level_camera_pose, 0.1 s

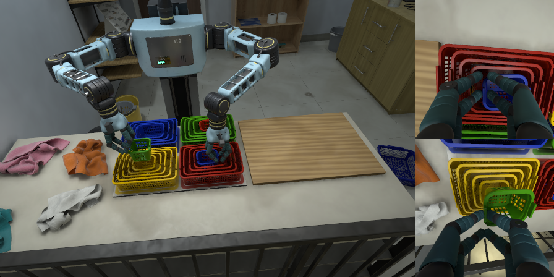R -326 616 605, 14 97 -19, 99 -12 7, 0, tips 19 -7 131, 19 8 131, -19 5 130, -19 -6 130. L 5 710 632, -1 98 -20, -99 -3 -14, 7, tips 19 12 131, 19 -11 131, -19 -12 131, -19 11 131. Base. Camera 806, -4 70 72, 100 5 0
R418654401514597481599488507000t500500500i500500500m500500500r500500500 L501677408499598480401497486007t500500500i500500500m500500500r500500500 B500500500

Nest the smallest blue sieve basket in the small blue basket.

Rt500511495i500478488m500483491r500517491 L501677408499598480401497486000t500496500i500506500m500505500r500495500
